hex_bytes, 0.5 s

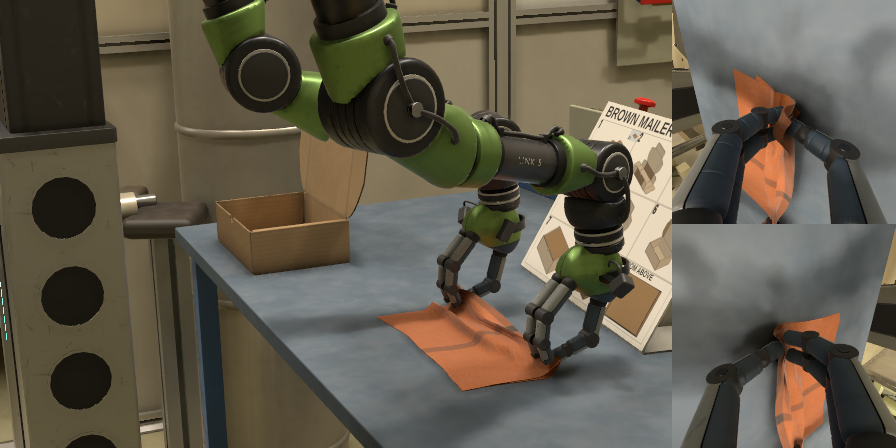R 246 511 1315, -49 85 -20, -79 -53 -31, 0, tips 0 -8 142, 12 8 144, -12 8 145. L 156 510 1547, -49 85 -20, 79 53 31, 0, tips 0 6 142, 12 -6 144, -12 -6 145. Base. Camera 536, -1 25 97, 100 4 0

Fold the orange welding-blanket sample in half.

7EC76479E7F882B7BDFFF8008008008008008008008008007FA8B978580979975BFFF800800800800800800800800800800800800
